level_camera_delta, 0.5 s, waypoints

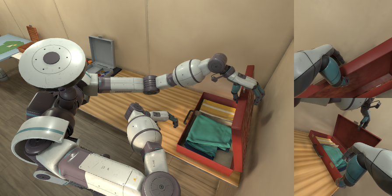R 83 805 618, 33 94 3, 94 -33 9, 80, tips 21 8 153, 30 109 155, 5 108 155. L 492 600 609, 32 93 -20, -80 38 47, 58, tips 21 -18 153, 30 -97 155, 6 -97 155. Base. Camera 1006, -3 67 74, 100 4 0

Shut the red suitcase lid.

R500500500500500500501t500500500i500500500m500500500 L481507512499500499484t501488499i500508499m500505499 B500500500
